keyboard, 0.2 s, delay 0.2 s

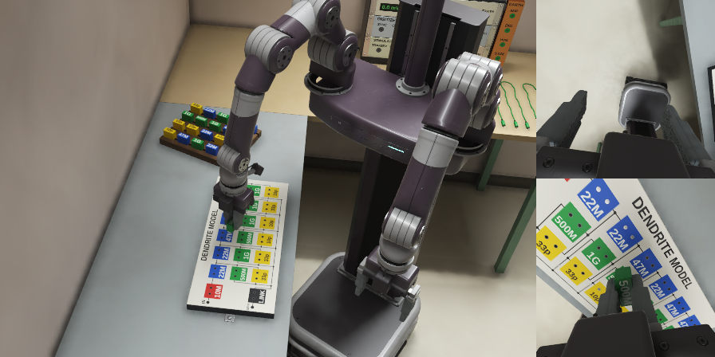R -42 1158 1096, 0 100 1, -85 0 52, 18. L 281 1015 749, 0 100 0, -80 0 60, 94. Base. Camera 1270, 3 67 74, 100 -4 0

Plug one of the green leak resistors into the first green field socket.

R> d4 f5 s34 q8 x17
